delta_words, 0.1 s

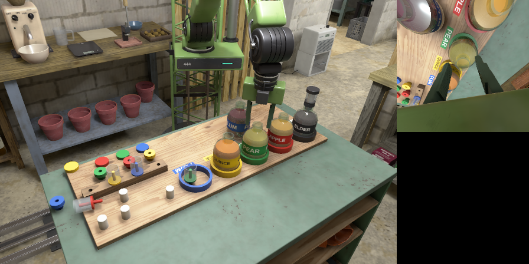R 190 502 761, -1 100 0, 97 0 -25, 51. Base. Camera 638, 1 58 82, 100 -2 0

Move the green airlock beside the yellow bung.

R left 15 up 27 near 10 ccw 4 B500500500
